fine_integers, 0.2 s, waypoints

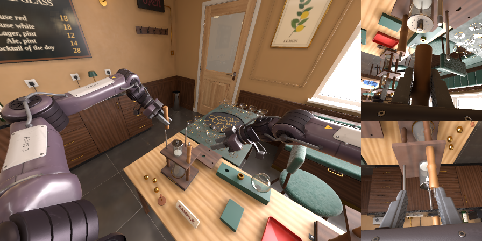R 552 112 386, 6 70 -71, -100 9 1, 40. L 545 366 424, 23 -67 -70, 95 32 0, 23. Base. Head 30 33. Camera 134 48 767, 72 42 -55, 51 -86 0
55199,11192,38557,-16727,18310,6965,3991,54523,36643,42426,14139,19811,-5957,2306,0,0,0,5300,5741

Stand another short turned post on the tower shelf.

55182,11185,38567,-16728,18308,6967,3991,55687,38629,42016,14074,19935,-5780,14,-1,7,2,5300,5755
